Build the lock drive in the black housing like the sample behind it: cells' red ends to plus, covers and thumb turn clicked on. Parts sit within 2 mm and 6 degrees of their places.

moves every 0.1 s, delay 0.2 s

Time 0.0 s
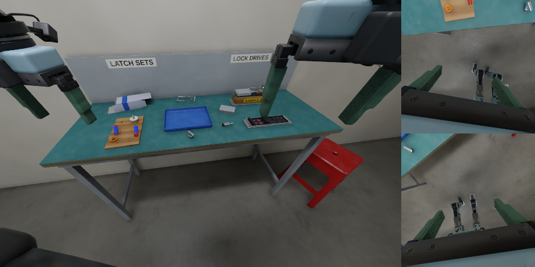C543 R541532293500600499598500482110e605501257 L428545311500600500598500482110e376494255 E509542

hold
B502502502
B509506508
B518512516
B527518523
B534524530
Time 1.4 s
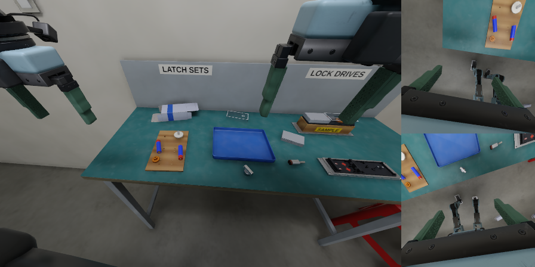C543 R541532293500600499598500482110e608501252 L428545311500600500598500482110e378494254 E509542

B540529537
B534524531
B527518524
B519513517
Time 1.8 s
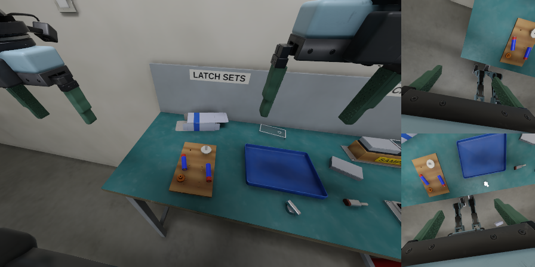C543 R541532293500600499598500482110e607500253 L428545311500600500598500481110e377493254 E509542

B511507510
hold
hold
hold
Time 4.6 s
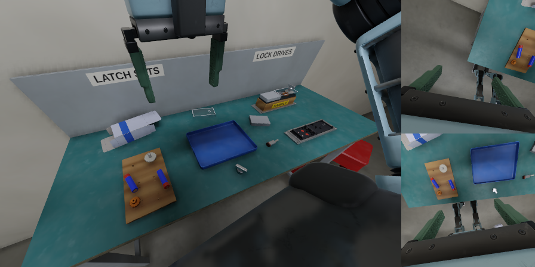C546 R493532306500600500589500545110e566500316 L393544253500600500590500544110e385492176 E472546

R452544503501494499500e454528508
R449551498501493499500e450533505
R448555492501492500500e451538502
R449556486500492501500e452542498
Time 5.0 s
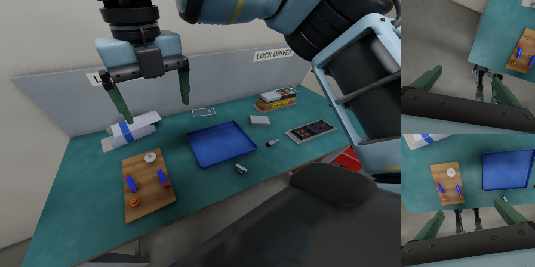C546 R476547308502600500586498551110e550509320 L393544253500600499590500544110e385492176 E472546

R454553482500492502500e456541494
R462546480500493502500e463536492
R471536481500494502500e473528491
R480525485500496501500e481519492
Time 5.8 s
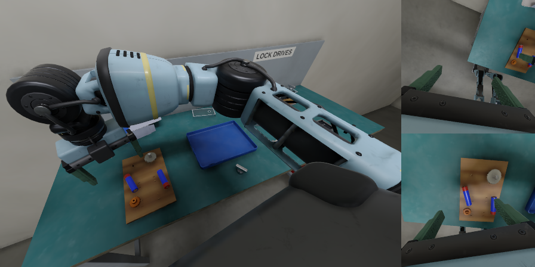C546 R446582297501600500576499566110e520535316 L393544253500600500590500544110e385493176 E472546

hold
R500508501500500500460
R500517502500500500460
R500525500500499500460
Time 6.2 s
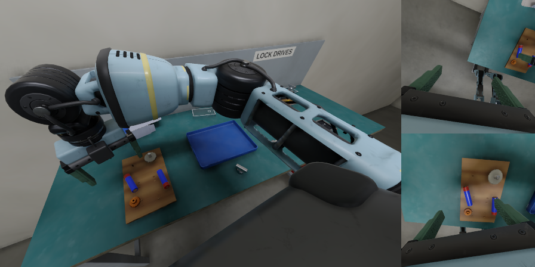C546 R445582297500600500575500566110e520535316 L393544253500600500590500544110e385492176 E472546

R500528498500499500460
R501525498500499500462
R501518498
R500510499
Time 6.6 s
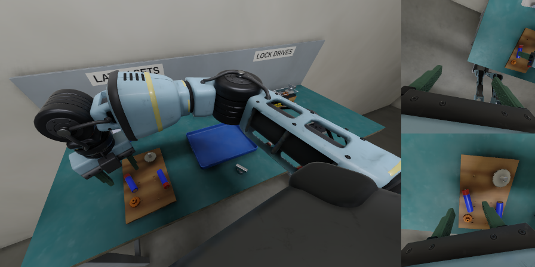C546 R445593296500600500575500566053e520540317 L393544253500600500590500544110e385492176 E472546

hold
hold
hold
R500508500500501500500
R500517500
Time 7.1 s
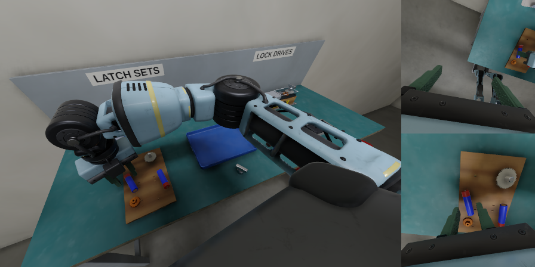C546 R445597296500600500574500567036e520543317 L393544253500600500590500544110e385492176 E472546

R500519501
R499515501
R500509501
R500503500
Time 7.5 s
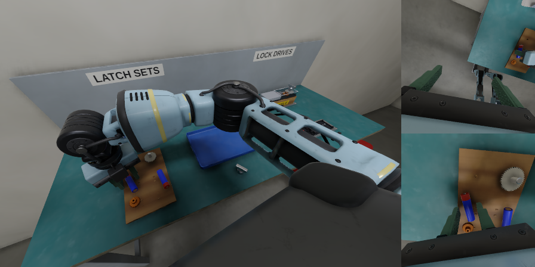C546 R445602296500600500575500566036e520546317 L393544253500600500590500544110e385492176 E472546

hold
R500500500500500500473
hold
hold
hold
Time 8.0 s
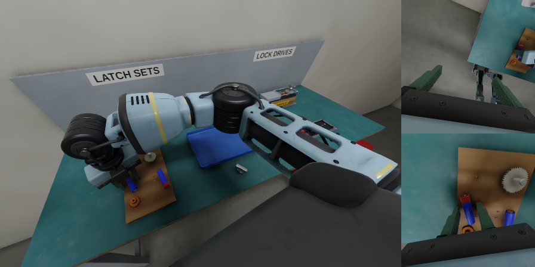C546 R445605296500600500575500566036e520547317 L393544253500600500590500544110e385492176 E472546

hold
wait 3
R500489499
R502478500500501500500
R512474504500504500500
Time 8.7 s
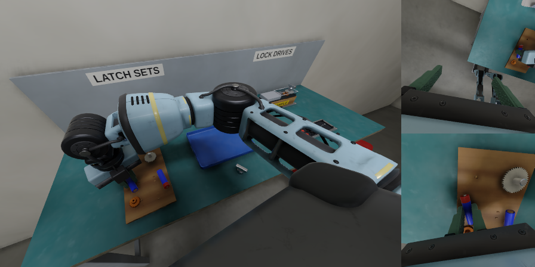C546 R445605296500600500575500566017e520547317 L393544253500600500590500544110e385492176 E472546

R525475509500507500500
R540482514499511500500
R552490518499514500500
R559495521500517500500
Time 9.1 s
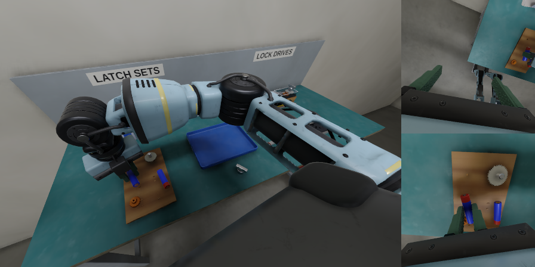C546 R451595298500600501579500562018e525542320 L393544253500600500590500544110e385492176 E472546

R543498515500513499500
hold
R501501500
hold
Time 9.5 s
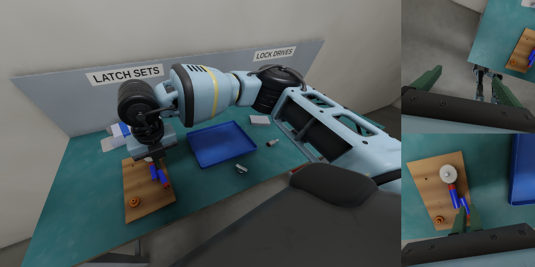C546 R472591305499600500590501544009e546541327 L393543253500600500590500544110e385492176 E472546

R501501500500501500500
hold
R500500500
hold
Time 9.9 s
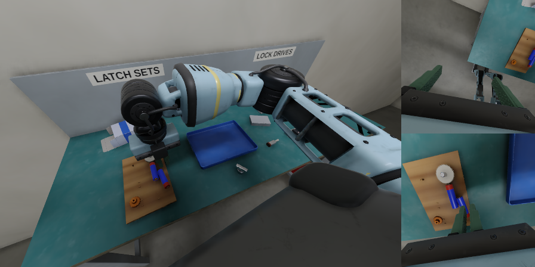C546 R473592305500600500590500543009e547541327 L393544253500600500590500544110e385492176 E472546

R496497501500500500527
R489493502500501500500
R481494503
R473499504500501500500
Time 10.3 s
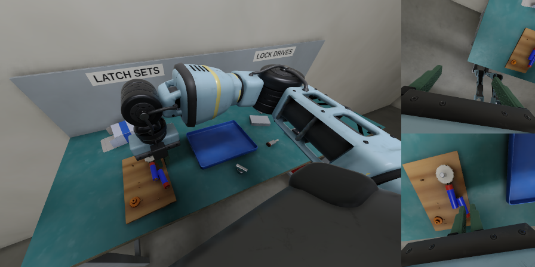C546 R472591306500600500591500542017e547541327 L393544253500600500590500544110e385492176 E472546

R474506505
R483512503
R493511502
R498505501
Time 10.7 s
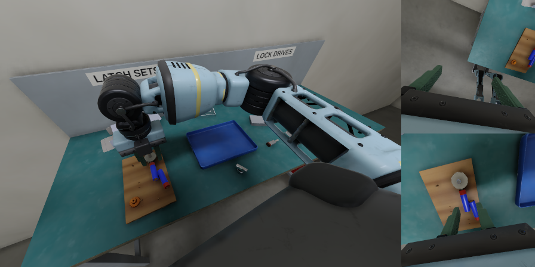C546 R462591307500600500591500541036e538541325 L393544253500600500590500544110e385492176 E472546

hold
R500500500
hold
R500504500
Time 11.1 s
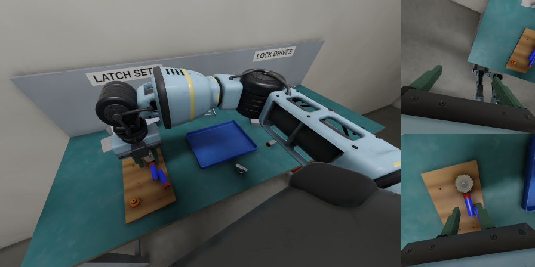C546 R460594308500600500591500541036e536542324 L393544253500600500590500544110e385492176 E472546

R500511500
R500517499
R501520499
R501519500500499500500
R501515501
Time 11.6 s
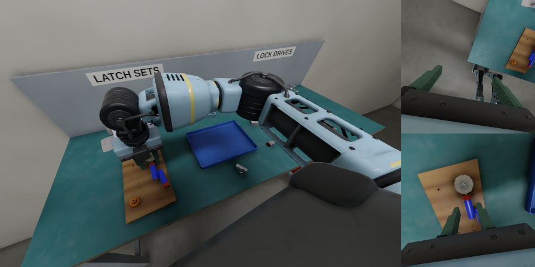C546 R460598308500600500591500541036e536545324 L393544253500600500590500544110e385492176 E472546

R500510501
hold
R500501500
R500500500500500500473
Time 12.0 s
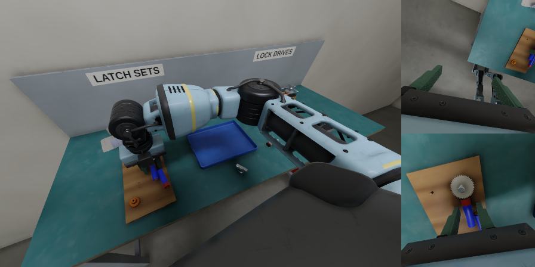C546 R461605308500600500591500542036e537548324 L393544253500600500590500544110e385492176 E472546

hold
hold
hold
hold
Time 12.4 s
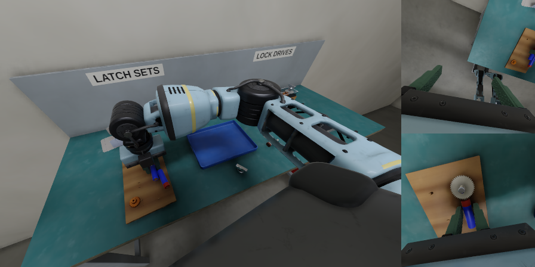C546 R460605308500600500591500542018e537548324 L393544253500600500590500544110e385492176 E472546

hold
R500489500
R502479500500501500500
R512474503500503500500
R525476508500506500500
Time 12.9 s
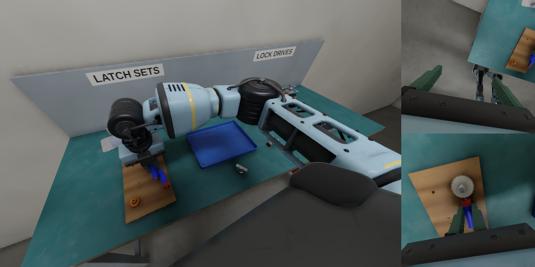C546 R461602308500600500591500542017e537548324 L393544253500600500590500544110e385492176 E472546

R540482513500510500500
R552490516500514500500
R559495518500517500500e560496507
R562497519499519500500e564497502
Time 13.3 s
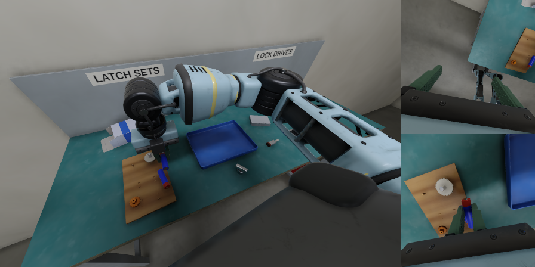C546 R474593312500600501595500531017e547543327 L393544253500600500590500544110e385492176 E472546

R562499519499520500500e566500497
R562500519500521499500e563500491
R562500519500523499500e562501486
R562500519500524500500e561500480
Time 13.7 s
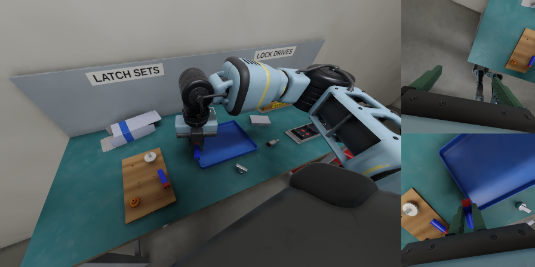C546 R501591320499600500600501502017e575542328 L393543253500600500590500544110e385492176 E472546

R562501518499524500500e560503475
R561499519500524500500e555500471
R562501519500524499500e550500468
R562499519501524499500
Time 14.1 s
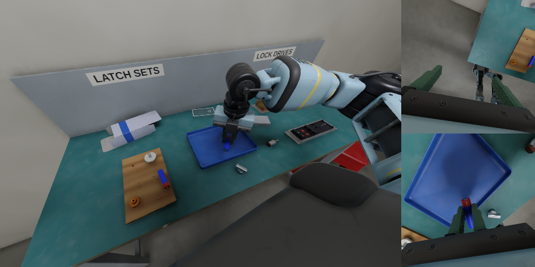C546 R525592327499600500595501470017e602542318 L393543253500600500590500544110e385492176 E472546

R562500519501523499500
R562501519500523500500
R562500519500522500500
R562500518500521499500
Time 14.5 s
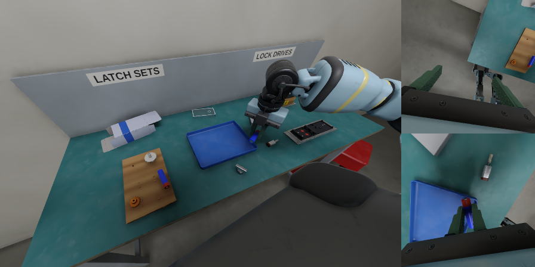C546 R556592336500600501576500435017e623543303 L393544253500600500590500544110e385492176 E472546

R561500518499520499500
R561499519500519499500
R558500518500516499500
R553501516500513500500e510502484
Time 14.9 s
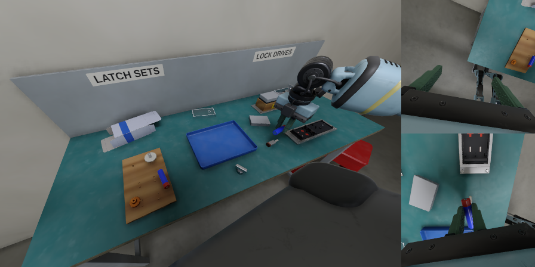C546 R583592344500600500551500414017e634543288 L393544253500600500590500544110e385492176 E472546

R545501514501509500500e507503489
R538500511501506499500e504501493
R528500509e502499496
R519502506e501500499
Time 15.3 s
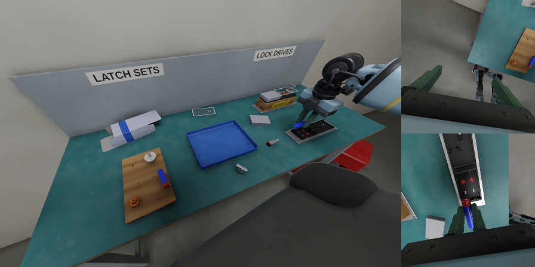C546 R605592350500600500536500407017e638543280 L393543253500600500590500544110e385492176 E472546

R509502503500500500500e501501500
R503500501
hold
hold
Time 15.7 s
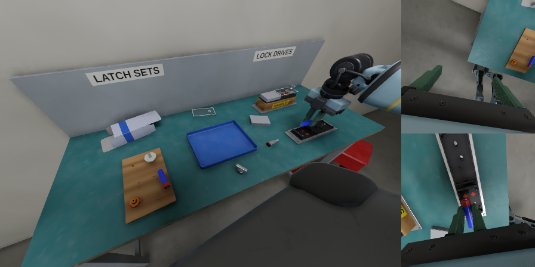C546 R612593352501600500534500406017e639543279 L393544253500600500590500544110e385492176 E472546

R500505502
R502510503500499499500
R502512503
R501510502
R501506501
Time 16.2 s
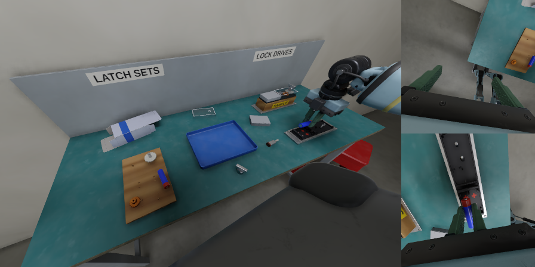C546 R613595353501600500535500406017e639543280 L393544253500600500590500544110e385492176 E472546

hold
R500500500
hold
R500500500
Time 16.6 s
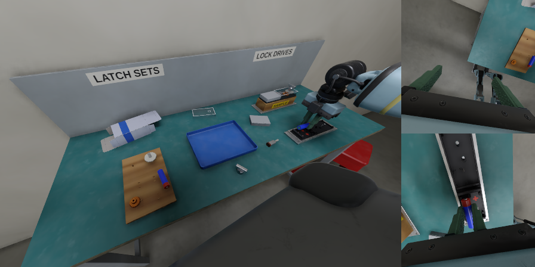C546 R613598354502600500535500406017e638543280 L393544253500600500590500544110e385492176 E472546

R501503501
R501505502
R501507502
R500507501
R500508500
R500507500
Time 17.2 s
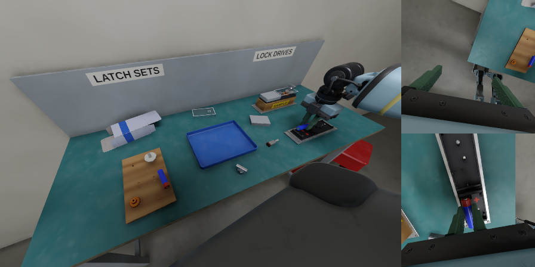C546 R613600354502600500535500406017e638543281 L393544253500600500590500544110e385492176 E472546

R500505499
hold
R500500500
hold
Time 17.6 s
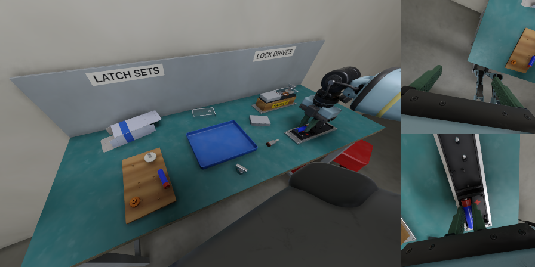C546 R613603354502600500535500406017e638543281 L393544253500600500590500544110e385492176 E472546

hold
R500503500
R500505500
hold
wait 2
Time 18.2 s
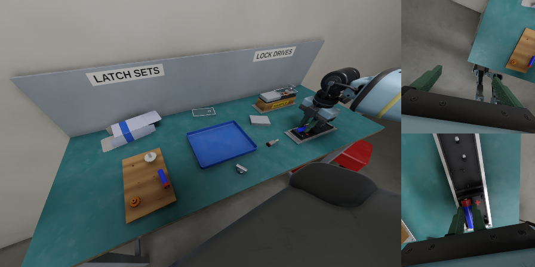C546 R613603354502600501535500406017e638543281 L393544253500600500590500544110e385492176 E472546

R500502500
R500500500500500500510
R500500500500500500507
hold
hold
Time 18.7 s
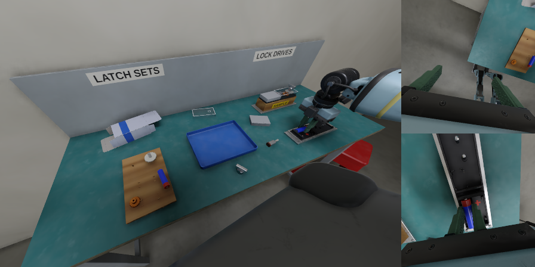C546 R613603354502600500535500406024e638543281 L393544253500600500590500544110e385492176 E472546

R500498500
R500492500
R499486500500500501476
R496490498
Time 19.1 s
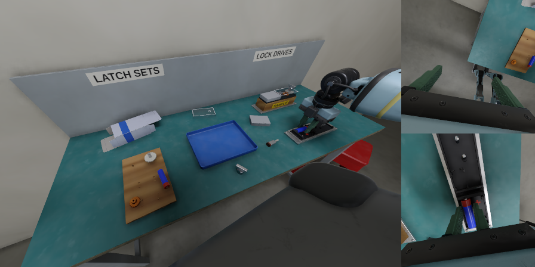C546 R613603354502600500535500406024e638543281 L393544253500600500590500544110e385492176 E472546

R494497497499500501500
R495503498
R498507500
R500510500
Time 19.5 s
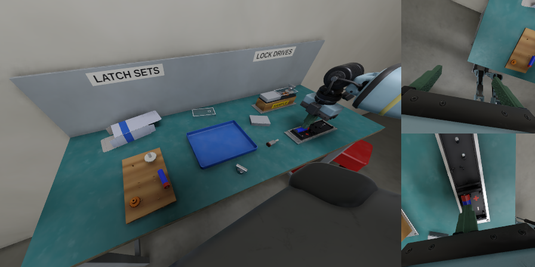C546 R612599353500600500535500406000e638543280 L393544253500600500590500544110e385492176 E472546

R500514500
R501512500500500500500
hold
hold
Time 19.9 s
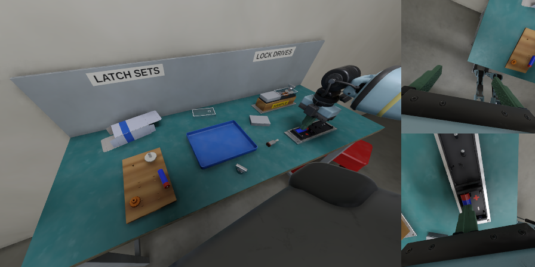C546 R611601354500600500535500406000e638543281 L393544253500600500590500544110e385492177 E472546

R500502500
R498492499
R487484496500502500500
R474481490500505500536
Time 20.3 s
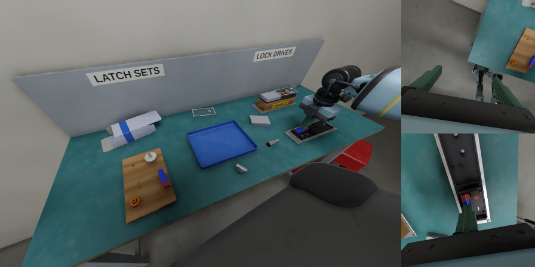C546 R611601353500600500535500406000e638543280 L393544253500600500590500544110e385492176 E472546

R461486484500508500500
R451492481500511500500
R446496479500514500500
R443498478500516500500
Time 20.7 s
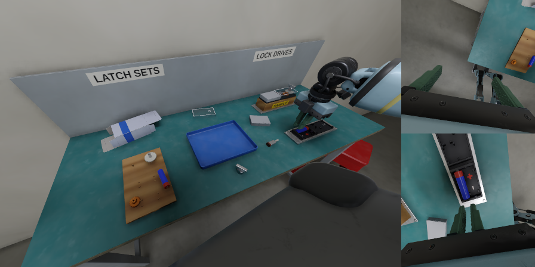C546 R601594349500600500528500404012e638543281 L393544253500600500590500544110e385492176 E472546

R442499477500517501500
R442500477500518501500
R442500477500519500500e480501530
R442500478500520500500e475499533
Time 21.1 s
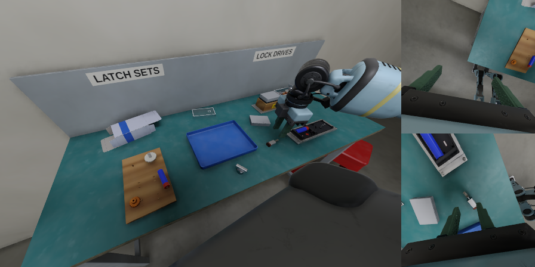C546 R573593339500600500502500400036e634543288 L393544253500600500590500544110e385492176 E472546

R442500478500521501500e469498535
R442501477499521501500e463499536
R443499477500521501500e459499535
R442499477500521501500e454499534
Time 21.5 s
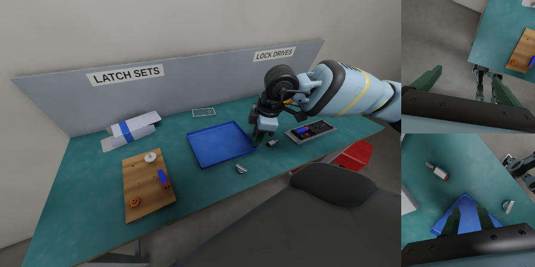C546 R548593329500600500473500404036e623543303 L393544253500600499590500544110e385492176 E472546

R442500477500520501500e448499532
R442501478500520500500e443498529
R443500478500519500500e439497524
R442500477500518501500
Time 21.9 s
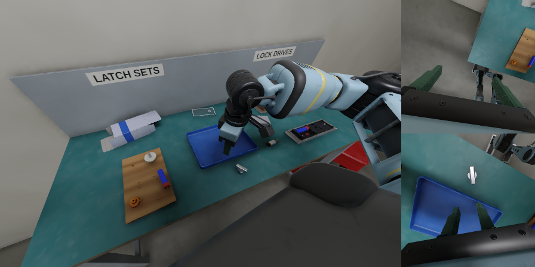C546 R522593319500600500445500416036e603542318 L393543253500600500590500544110e385492176 E472546

R442501477500517501500
R443501477500516501500
R447501479500514501500e443499503
R452502481500511501500e447497498
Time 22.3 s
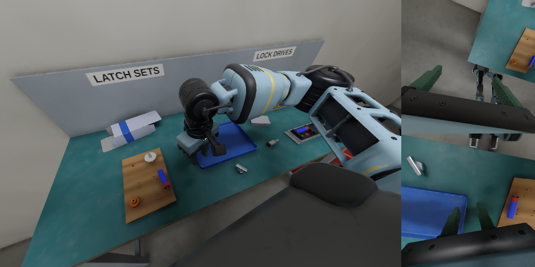C546 R500593311500600500427500432036e575542328 L393544253500600500590500544110e385492176 E472546

R459503483500508500500
R467504486500504500500
R476507491
R484507494500501501500
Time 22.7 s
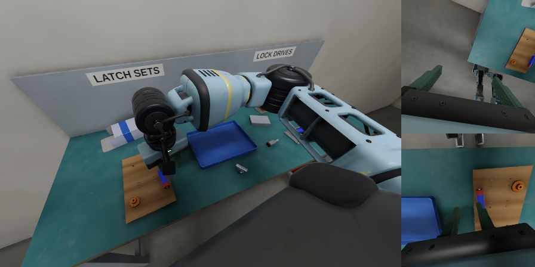C546 R477594301501600500416501446036e552541328 L393544253500600500590500544110e385492176 E472546

R492504497
hold
hold
hold
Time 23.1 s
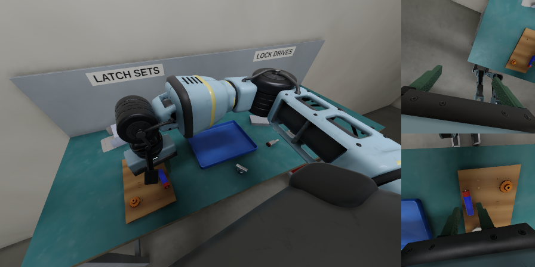C546 R471597299500600500415500447036e543543326 L393544253500600500590500544110e385492176 E472546

R501509500
R501518500500501500500
R500520499500502500500
R499516499500502500500
R499509500
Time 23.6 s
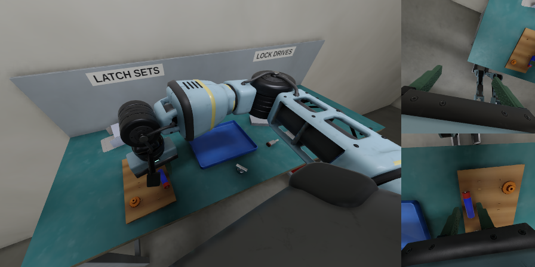C546 R471600299500600500415500447036e544545326 L393544253500600500590500544110e385492176 E472546

hold
hold
R500500499500500500473
hold
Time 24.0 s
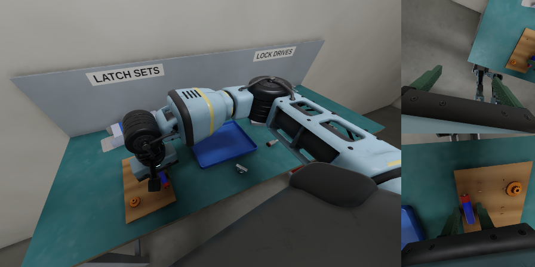C546 R471605299500600500414500449036e543548326 L393544253500600500590500544110e385492176 E472546

hold
hold
hold
hold
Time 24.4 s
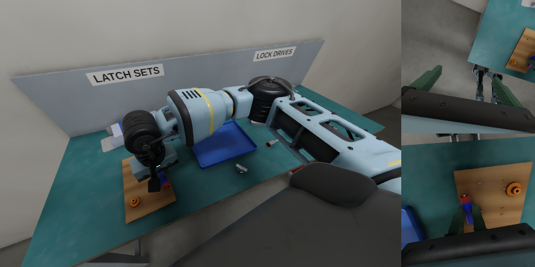C546 R471605299500600500414500449017e543548326 L393544253500600500590500544110e385492176 E472546

R500489500
R502479501
R511475506500498500500
R522476512500495499500
R535482520501492498500
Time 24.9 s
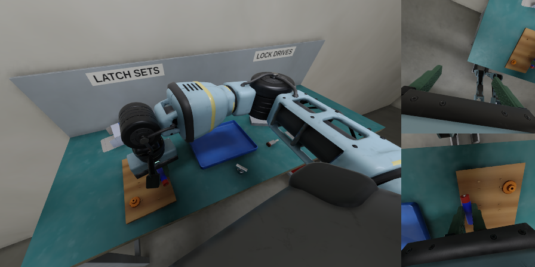C546 R471599299500600500414500449017e544545326 L393544253500600500590500544110e385492176 E472546

R546489526501488498500e549492506
R553494529501486498500e557495503
R556497530502484498500e558496498
R556499530503483498500
